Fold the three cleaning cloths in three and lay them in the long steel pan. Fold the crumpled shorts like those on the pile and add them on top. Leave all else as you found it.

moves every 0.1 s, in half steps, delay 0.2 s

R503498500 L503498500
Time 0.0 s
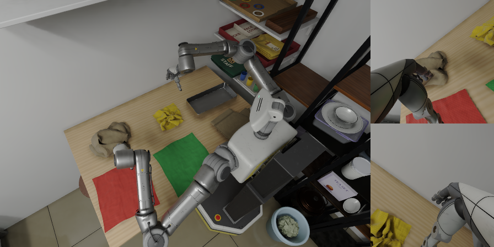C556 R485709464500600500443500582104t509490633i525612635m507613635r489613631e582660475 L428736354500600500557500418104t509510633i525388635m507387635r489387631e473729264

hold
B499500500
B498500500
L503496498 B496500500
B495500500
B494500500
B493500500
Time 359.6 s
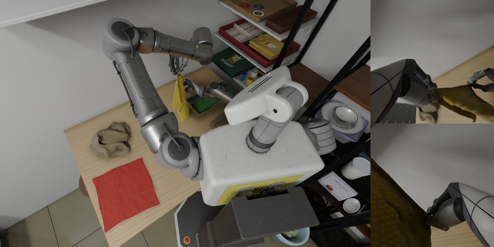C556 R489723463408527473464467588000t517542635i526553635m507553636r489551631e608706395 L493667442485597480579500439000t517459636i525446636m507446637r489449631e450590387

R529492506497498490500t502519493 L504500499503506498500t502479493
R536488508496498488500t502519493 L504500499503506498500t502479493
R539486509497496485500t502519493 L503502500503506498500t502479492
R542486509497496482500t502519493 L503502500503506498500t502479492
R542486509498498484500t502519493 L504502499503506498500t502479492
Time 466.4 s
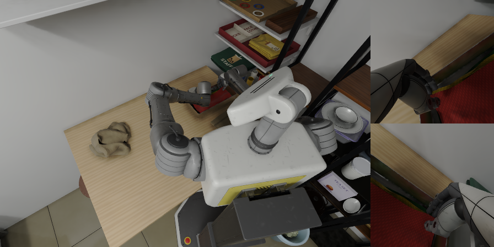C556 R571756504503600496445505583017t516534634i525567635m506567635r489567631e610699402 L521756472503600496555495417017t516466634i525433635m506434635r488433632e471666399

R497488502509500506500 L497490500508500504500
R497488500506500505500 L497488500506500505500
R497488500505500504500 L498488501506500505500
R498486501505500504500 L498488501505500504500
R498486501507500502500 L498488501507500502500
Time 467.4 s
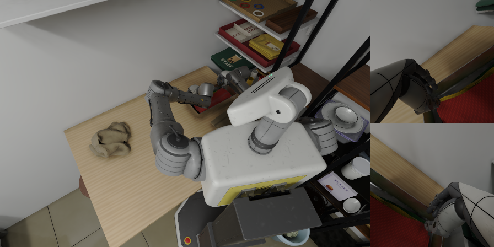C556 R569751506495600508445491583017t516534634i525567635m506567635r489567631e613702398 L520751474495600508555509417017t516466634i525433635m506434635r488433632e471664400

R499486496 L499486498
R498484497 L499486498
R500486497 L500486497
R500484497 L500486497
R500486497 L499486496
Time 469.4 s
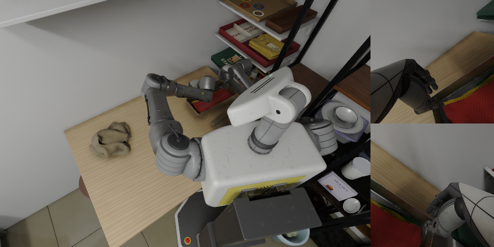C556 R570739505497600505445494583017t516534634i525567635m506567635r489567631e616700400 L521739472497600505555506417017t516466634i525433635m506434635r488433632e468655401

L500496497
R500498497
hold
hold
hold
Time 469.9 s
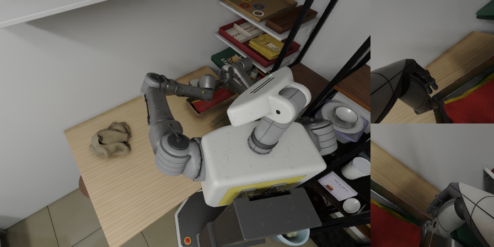C556 R571738504497600504445495583017t516534634i525567635m506567635r489567631e616700400 L521738472498600504555505417017t516466634i525433635m506434635r488433632e467655401

R499498498
hold
R499498498
R499498498
hold
R499496496t500499500i500501500m500501500r500502500 L499496496t500502500i500498500m500497500r500497500
R502486489499500498500t499495500i500505500m500505500r500505500 L497488490500504500500t499505500i500494500m500494500r500494500
R504476482499502498500t499492500i500508500m500508500r500508500 L495476479500506500500t499508500i500491500m500491500r500491500
R507462470499504498500t498490500i500510500m500510500r500510500 L493462468499510498500t498510500i500489500m500489500r500489500
R510452460497504500500t498489500i500511500m500511500r500511500 L494454458496514498500t498511500i500489500m500489500r500489500e460462492
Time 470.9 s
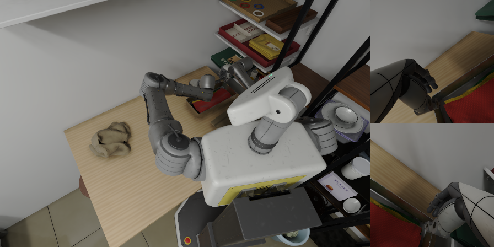C556 R571736504498600504445496583022t515531634i525570635m506570635r489570631e616700400 L521736471497600504554505416024t515469634i525429635m506429635r488429632e466654401

R513446453496504498500t499491500i500509500m500509500r500509500 L493450450496516498500m500492500r500492500e460456492
R513446451496504498500 L495448449496516498500t499505500
R517454445495504496500 L498452450496516498500
R519458444495502496500 L499458451494514499500
R520466443495502496500 L500464453494512499500
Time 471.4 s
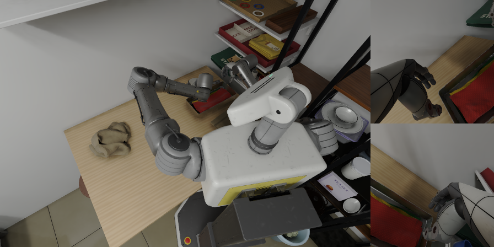C556 R574724493499600502448498585049t513518634i525583636m506584635r489584631e621704396 L520724460500600502543502410049t513482634i525417635m506417635r488416632e456645399

R519470441496500498500 L503468453494512499500
R522476439493500498500 L503470453494512499500e477474489
R524476438 L504472455494512499500e485474493
R524478435493500498500e515514479 L505472456494510499500e484476492
R524478435 L507474455496510498500e485480493
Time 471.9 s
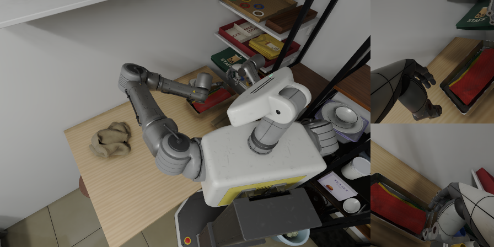C556 R579717478501600499449502586050t513518634i525584635m506584635r489584631e627708391 L520716448501600499532499405050t513482634i525417635m506416635r488416632e448638395

R526482434495500496500 L507476455496510498500
R526482431495500496500 L508476457494510499500
R528484430493500498500 L509480458494508499500
R529486429493498498500 L510484460494508499500
R529490431e545502477 L512488462494506499500
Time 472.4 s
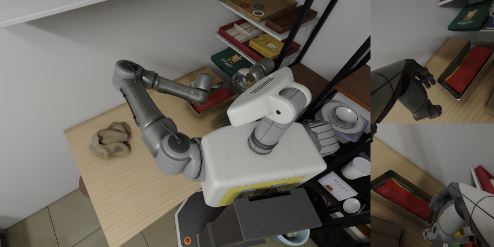C556 R585712463503600496449505586050t513518634i525584635m506584635r489584631e632712384 L522710438501600495524495403050t513482634i525417635m506416635r488416632e444633393

R527492435495500496500e569490479 L511492464494506499500
R524496445e573480484 L511494472
R518498460494500499500e561478488 L509496478497502500500
R509500476e538484494 L505498486
hold
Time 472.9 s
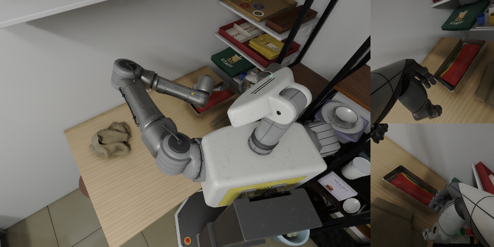C556 R593710446506600493449509586050t513518634i525584635m506584635r489584631e646712377 L525707428502600491519491402050t513482634i525417635m506416635r488416632e443631393

hold
hold
R490498500503504500500e499496506 L484500502
R482498503503508500500e501492512 L470500507503502500500
R470498507504512502500e499488518 L451502511
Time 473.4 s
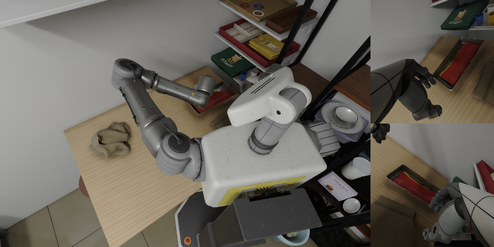C556 R594710444505599491450510586050t513518634i525584635m506584635r489584631e651710376 L525708427502600490519490402050t513482634i525417635m506416635r488416632e444631393

R464498512504516502500e484494519 L439504515506500501500
R458498514506520501500 L427504519506500501500
R453498514507522502500 L423504520506502501500
R453498514507522502500 L421504521506502501500e450494455
R455500513507522502500 L423504520507500500500e451496454
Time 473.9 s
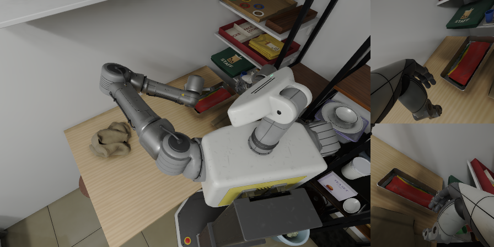C556 R585710448503600494462507592050t513518634i525584635m506584635r489584631e648709379 L511709432501600494518494402050t513482634i525417635m506416635r488416632e434630386

R458498514507522502500 L428502521506500501500e456496458
R461498511507520502500 L436502517506502501500e464500462
R470500510504514502500 L448502514e476500471
R478500507503510500500 L462502508504500502500e483500480
L481500504
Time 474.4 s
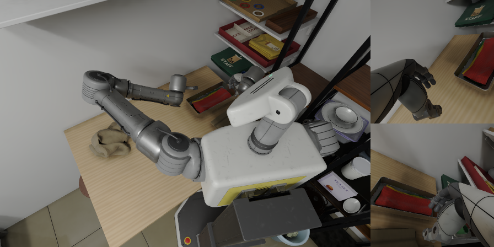C556 R574710452500600499480501598050t513518634i525584635m506584635r489584631e636711383 L492710438500600498516498401050t513482634i525417635m506416635r488416632e422629374

hold
hold
R502498499
hold
hold
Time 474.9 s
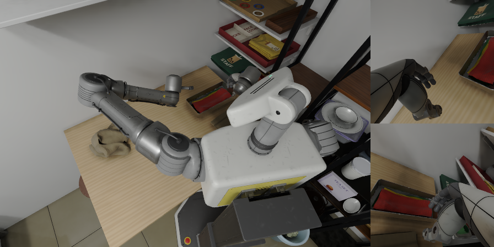C556 R572710453500600500483500599050t513518634i525584635m506584635r489584631e633712384 L488710439500600500516500401050t513482634i525417635m506416635r488416632e419629371

hold
R502500499 L502498499
hold
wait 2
B499502502
B496510509
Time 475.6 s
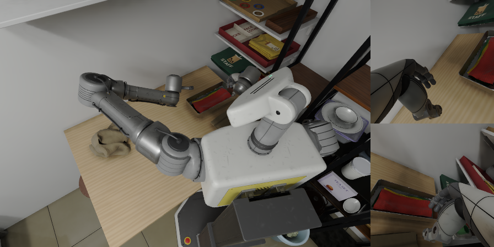C556 R572710453500600500483500599050t513518634i525584635m506584635r489584631e633712384 L488710439500600500516500401050t513482634i525417635m506416635r488416632e419629372

L500498497 B492520518
B487531528
B483541537
B479550545
B475556551
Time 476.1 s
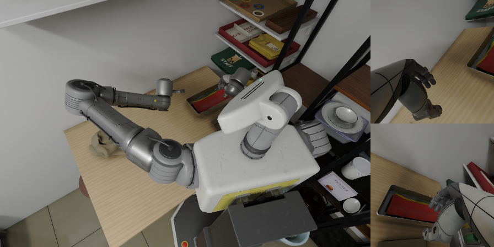C556 R559711450499600500478500598050t513518634i525584635m506584635r489584631e622712384 L476710432499600499521500402050t513482634i525417635m506416635r488416632e409629361

B473560555
B472562557
B472563558
B472561557
B473558555
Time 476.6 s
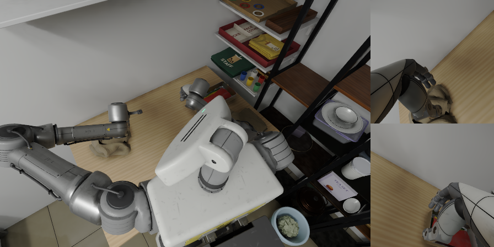C556 R504710429500600500461500592050t513518634i525584635m506584635r489584631e579712376 L426710396500600500538500408050t513482634i525417635m506416635r488416632e374629315

B476553550
L507498500500500500500 B480547543
L507498502 B484538535
B488529526
B492518516
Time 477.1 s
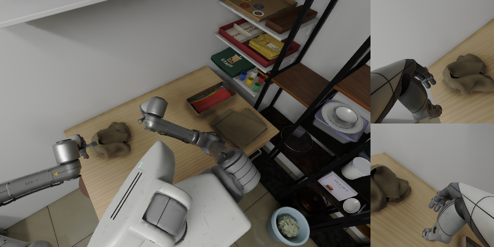C556 R455710398500600500444500583050t513518634i525584635m506584635r489584631e539712361 L384710351500600500555500416050t513482634i525417635m506416635r488416632e349629262

hold
hold
hold
hold
R498496494
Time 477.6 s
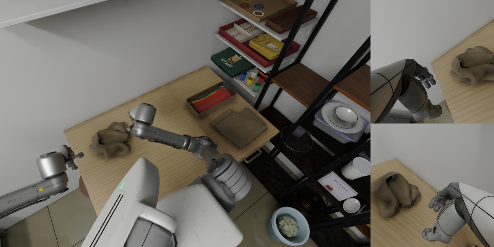C556 R442710388500600500440500580050t513518634i525584635m506584635r489584631e528712355 L374710338500600500559500419050t513482634i525417635m506416635r488416632e343629247

hold
hold
hold
hold
hold
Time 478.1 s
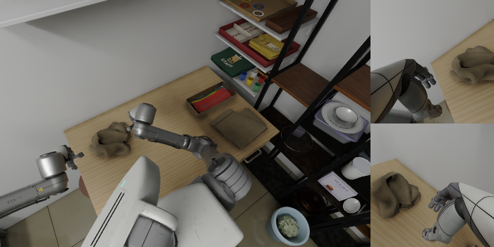C556 R442710388500600500440500580050t513518634i525584635m506584635r489584631e528712355 L374710338500600500559500419050t513482634i525417635m506416635r488416632e343629247

hold
B504499500
B513497500
B525494500
B535491500
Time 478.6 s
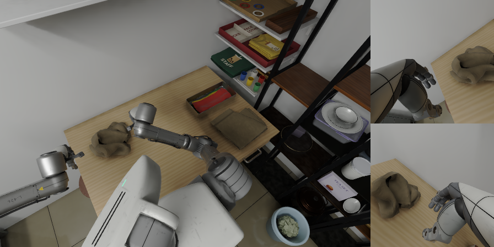C556 R442710389500600500440500580050t513518634i525584635m506584635r489584631e528712355 L374710339500600500559500419050t513482634i525417635m506416635r488416632e343629247

B542490500
B544490500
B540490500
B532492500
B521495500
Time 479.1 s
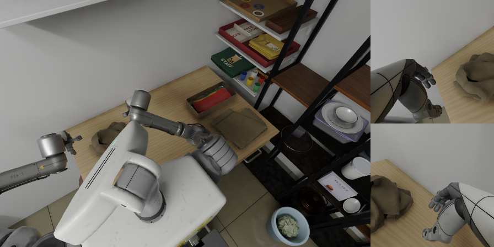C556 R434711409500600500440500580050t513518634i525584635m506584635r489584631e520712372 L366711359500600499559499419050t513482634i525417635m506416635r488416632e336629264

hold
hold
hold
hold
hold
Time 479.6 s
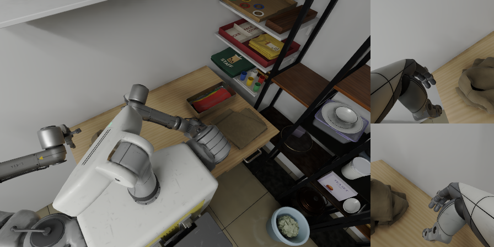C556 R432710414500600500440500580050t513518634i525584635m506584635r489584631e517712381 L364710364500600500559500419050t513482634i525417635m506416635r488416632e332629273

hold
hold
hold
hold
hold
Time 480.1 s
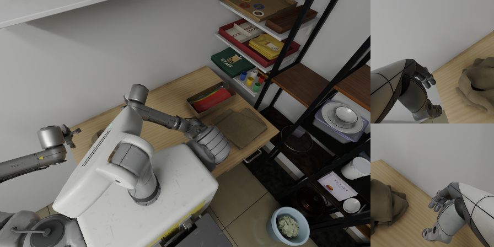C556 R432710415500600500440500580050t513518634i525584635m506584635r489584631e517712381 L363711365500600500559499419050t513482634i525417635m506416635r488416632e332629273

R498498501t500502500
R486500508500494500500t501505500i500496500m500496500r500496500
R471500514501490502500i500495500m500495500r500495500
R453502524501484502500i500498500m500499500
R440504529501478502500t501508499i500496500m500499500
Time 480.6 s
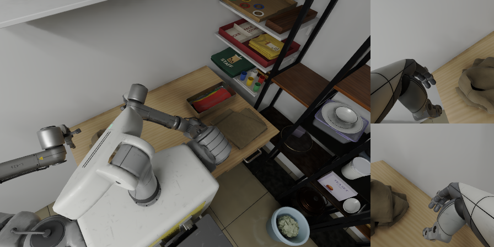C556 R430710416500600500438500579045t514521634i525582636m506582635r489582631e516711382 L363710364500600500559500419050t513482634i525417635m506416635r488416632e332629273

R432508533502474503500t500501500i500499500
R431512531504472505500t500505499i500496499m500497499
R433514527504472505500t499496500i500501500m500499500
R435516523504472505500i500501500m500499500
R439520518504470505500
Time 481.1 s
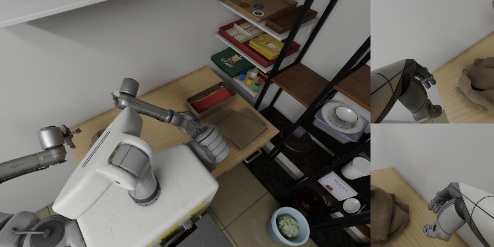C556 R413713424499600501423498564035t515527634i525577635m506579635r489579631e509706387 L363710364500600500559500419050t513482634i525417635m506416635r488416632e332629273

R443524514502470506500
R448528511502472506500
R450534507502472506500
R452546503502470506500
R456556500502470506500
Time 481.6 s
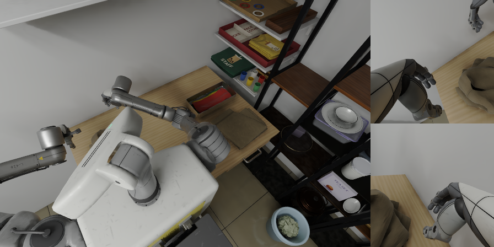C556 R399719428496600502410496544040t514523634i525578635m506579635r489579631e502700390 L363710364500600500559500419050t513482634i525417635m506416635r488416632e332629273

R462562498502472506500
R468562497502474506500
R476554495502478506500
R484540495501484504500
R492522496500490503500
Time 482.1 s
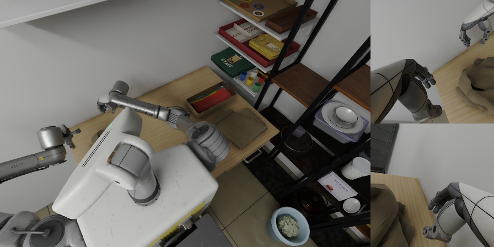C556 R386735428492600502402492518040t514523634i525578635m506579635r489579631e496698390 L363710364500600500559500419050t513482634i525417635m506416635r488416632e332629273

hold
R503498498501500502500
hold
hold
hold
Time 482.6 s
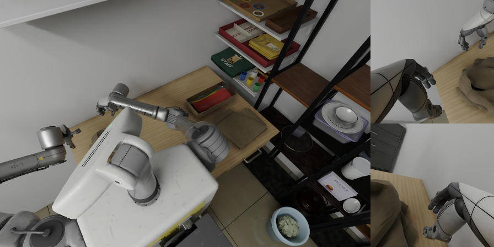C556 R384739428490599501401490512040t514523634i525578635m506579635r489579631e494698389 L363710364500600500559500419050t513482634i525417635m506416635r488416632e332629273

hold
hold
R504498499
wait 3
R499506498499506496500t500501500i500499500r500499500
R494516499497512490500t500506500i500497500m500499500
R490528497497518485500t500501500i500499500m500500501
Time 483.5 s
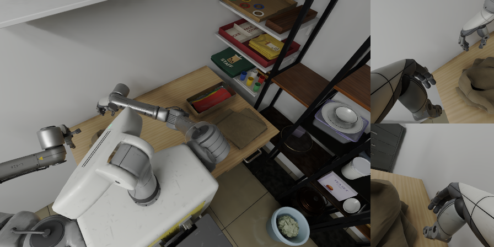C556 R385739428490599501401490512040t514523634i525578635m506579635r489579631e494699389 L363710364500600500559500419050t513482634i525417635m506416635r488416632e332629273

R490538497497520482500m500499500
R492546499497520482500
R492548499497520482500
R496550498497516485500
R499548498496510488500
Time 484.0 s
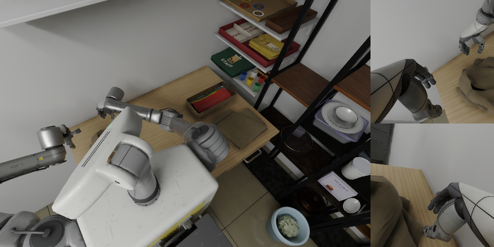C556 R383746428501600499403502525037t514524634i525577635m506578635r489578631e485698386 L363710364500600500559500419050t513482634i525417635m506416635r488416632e332629273

R502546499498506491500
R502544499498504494500
R504534499
R503524498502502499500
R504512499502502499500
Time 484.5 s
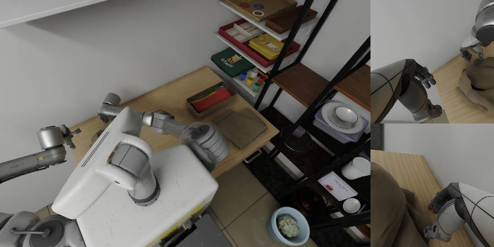C556 R382761428513599494408514536038t514524634i525577635m506578635r489578631e476696381 L363710364500600500559500419050t513482634i525417635m506416635r488416632e332629273

R503502498
hold
hold
hold
R504500499
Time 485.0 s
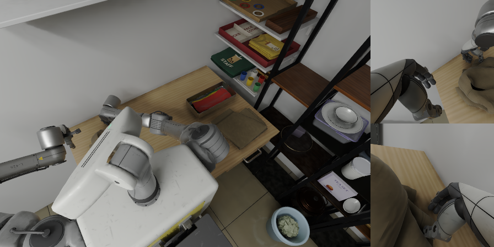C556 R382764428514599494408515537038t514524634i525577635m506578635r489578631e474696380 L363710364500600500559500419050t513482634i525417635m506416635r488416632e332629273

hold
R503502498
hold
hold
R504498499
R504500499
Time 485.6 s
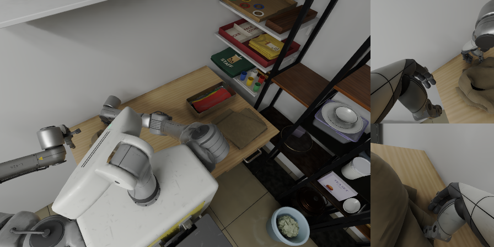C556 R382765428514599494408515537037t514524634i525577635m506578635r489578631e474696380 L363710364500600500559500419050t513482634i525417635m506416635r488416632e332629273

hold
R503500498
hold
R505500496
hold
hold
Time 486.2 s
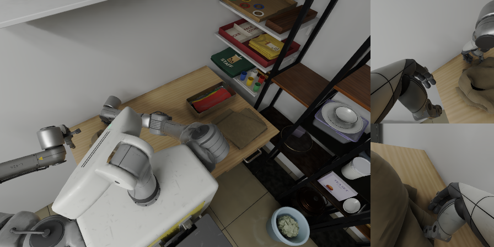C556 R382766428514599495408515537037t514524634i525577635m506578635r489578631e474696379 L363710364500600500559500419050t513482634i525417635m506416635r488416632e332629273

hold
R504500499501500502500
R504502499501500504500
R506502498503500508500i500501500
R506502498503500508500
R506502498503500508500
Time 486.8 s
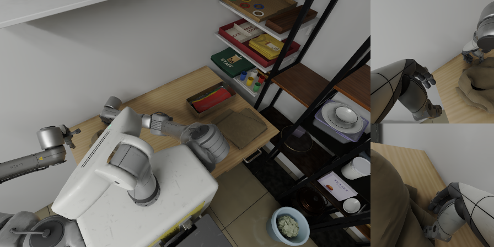C556 R382766428513599495408514537037t514524634i525577635m506578635r489578631e475697379 L363710364500600500559500419050t513482634i525417635m506416635r488416632e332629273

R504502499502500509500
R504502499
hold
R504502499501500502500i500502501
Rt500500501
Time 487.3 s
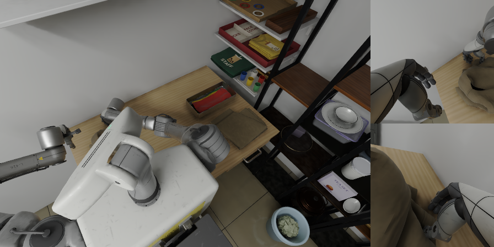C556 R382766427506600497407507537038t514524634i525577635m506577635r489578631e479700379 L363710364500600500559500419050t513482634i525417635m506416635r488416632e332629273

hold
R504504499
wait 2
Rt501505500i500496500m500497500r500496500
R506502498t501506500i500494500m500495500r500495500
Rr500495500
R506500498t501507499i500494499m500495500r500495500
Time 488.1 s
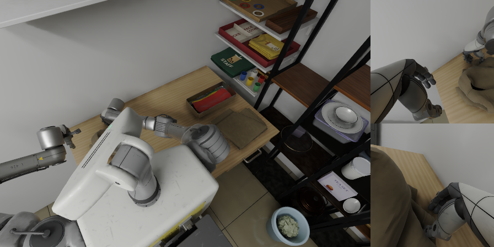C556 R382766427505600498407506537037t514524635i525577636m506577635r489577631e479700379 L363710364500600500559500419050t513482634i525417635m506416635r488416632e332629273

R506500498t501507499i500494499m500495500r500495500
R506502498i500495500r500495500
R506500498t501505500i500496500m500495500r500495500
R508500497i500496500m500495500r500495500
Rt501505500i500495500m500495500r500495500
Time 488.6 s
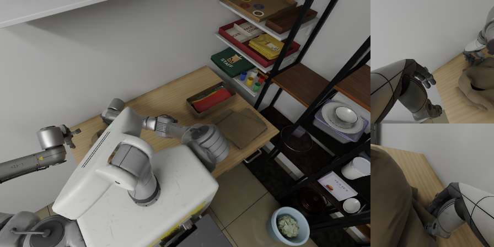C556 R383766427506600498407506537023t515530634i525568635m506569635r489570631e481701379 L363710364500600500559500419050t513482634i525417635m506416635r488416632e332629273

R506502498t501506500i500495500m500495500r500495500
R508502497t501506500i500495500m500495500r500494500
R508502497t501507500i500494500m500495500r500494500
R508502497t501508499i500494500m500495500r500494500
Rt502509499i500493499m500494499r500494500
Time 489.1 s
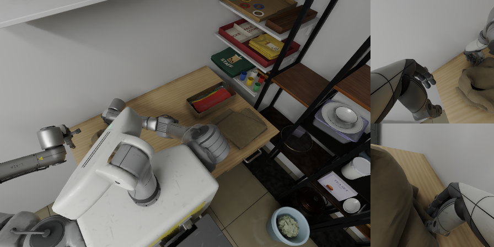C556 R384766427506600498407506537012t516534635i525562636m506562636r489561632e482702379 L363710364500600500559500419050t513482634i525417635m506416635r488416632e332629273

R506502498t501504499i500492499m500494500r500494500
R506502498i499492498m500494499
R508502497i499497499m500493499
Rt502514497i498494498m500497498
Rt503522493i497491496m499496496
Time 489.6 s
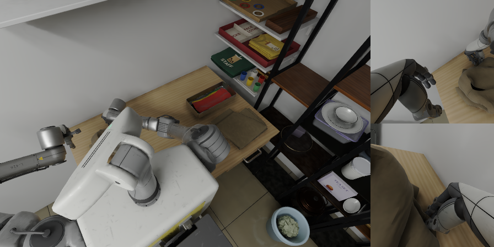C556 R384766427505600498407506537004t516536636i526556636m507556637r489552632e483702379 L363710364500600500559500419050t513482634i525417635m506416635r488416632e332629273

R504502499t503528491i496487495m499494496
Rt503526490
Rt503526491
Rt503525491i498486494
Rt503525491
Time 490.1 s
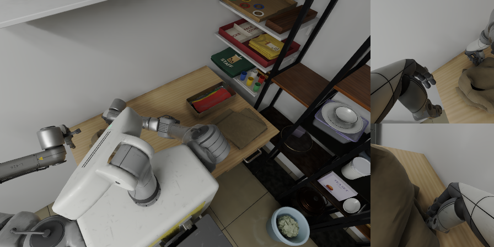C556 R385766426505600498407506537002t516539635i524556636m506557636r489551632e483703379 L363710364500600500559500419050t513482634i525417635m506416635r488416632e332629273

Rt503525491
Rt503525491
Rt503528489i496485494m499491496
Rt504530488i496484493m499490495
Rt504530488i497483493
Rt504530487
Rt504530488
Rt504531488
Rt504531487m500489495
R503496500t504532487
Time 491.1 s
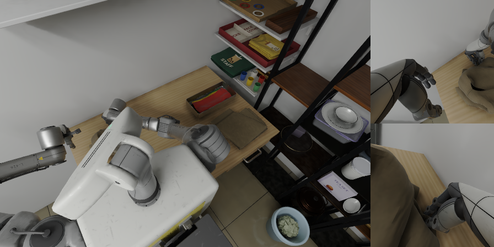C556 R385766426505600498407506537001t516539635i529554636m506557636r489551632e483703379 L363710364500600500559500419050t513482634i525417635m506416635r488416632e332629273

R503492500t504532487
R504488502t504532487
R505478504t504531487
R505468506t504531487
R505462506t504531487
R506462505t504531487
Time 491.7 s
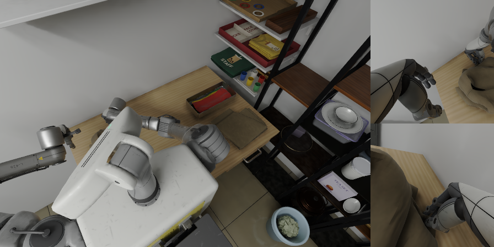C556 R385764427506600498407506537000t517539635i530554636m507557637r489551632e484702380 L363710364500600500559500419050t513482634i525417635m506416635r488416632e332629273

R508460504t504531487
R510460503t504531487
R511460504501500502500t504531487
R511460504t504531487
R512460503500500503500t504531487
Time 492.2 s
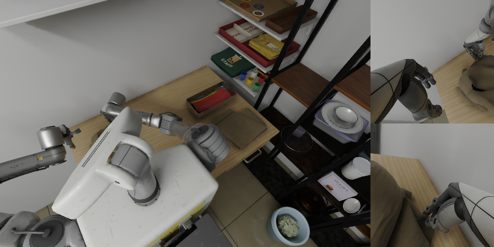C556 R386755428505600498407506537000t517539635i530554636m507557637r489551632e486701383 L363710364500600500559500419050t513482634i525417635m506416635r488416632e332629273

R512460503501498504500t504531487
R515462504502500506500t504531487
R515462504502500506500t504531487
R516462501501500504500t504531487
R516462501501500504500t504531487
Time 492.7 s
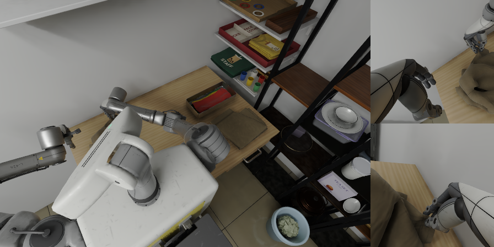C556 R389744430502600499407502537000t517539635i530554636m507557637r489551632e491701385 L363710364500600500559500419050t513482634i525417635m506416635r488416632e332629273

R517464503502500506500t504531487
R516466501502500506500t504531487
R514472499502500506500t504531487
R512480499t504531487
R507490500t504531487
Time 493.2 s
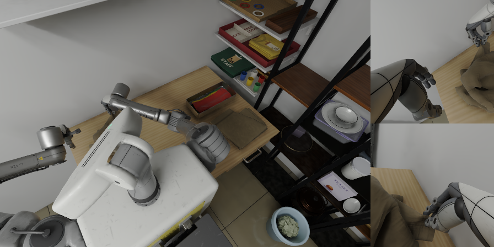C556 R391736431497600501407497537000t517539635i530554636m507557637r489551632e496701387 L363710364500600500559500419050t513482634i525417635m506416635r488416632e332629273

Rt504531487
Rt504531487
Rt504531487
Rt504531487
Rt504531487
